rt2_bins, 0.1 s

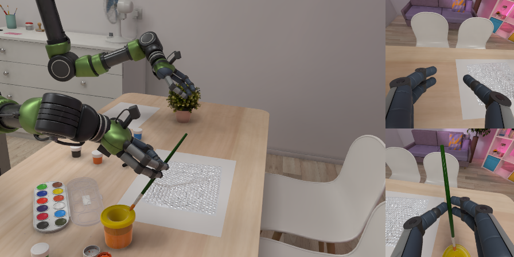R 710 -307 196, 83 13 -54, 21 -97 10, 3, tips 0 -11 145, 12 9 146, -12 9 147. L 639 221 211, 78 -7 -62, -9 -100 0, 50, tips 0 34 146, 12 -33 147, -12 -33 147. Camera 909 -950 569, -19 91 -38, 97 23 6

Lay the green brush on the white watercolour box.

0 129 129 129 128 128 128 255 128 128 128 128 128 128 128 128 128 128 128 128 128 128 128 153 128 128 128 128 128 128 128 128 128
